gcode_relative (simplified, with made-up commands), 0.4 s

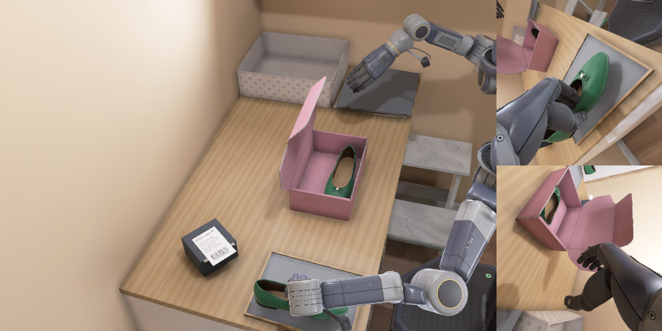R 481 -270 1021, 62 -17 -77, 26 97 -1, 67, tips 15 6 124, 21 88 126, 4 88 125, -13 89 122, -27 88 110. L 485 514 880, 35 8 -93, 16 98 14, 0, tips 17 -42 123, 23 -55 125, 4 -53 124, -12 -52 121, -28 -53 109. Base. Camera 288 1150 2009, 30 -66 -69, -94 -33 -9

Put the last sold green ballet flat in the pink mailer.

T1 G91 G1 X0.0 Y0.0 Z0.0 A0.0 B0.0 C0.0 S67.5
T2 G91 G1 X-1.4 Y-51.9 Z62.1 A0.1 B0.3 C10.9 S0.0
T2 M100 (thumb) -1.3 1.3 0.3
T2 M100 (index) 0.0 1.7 -1.1
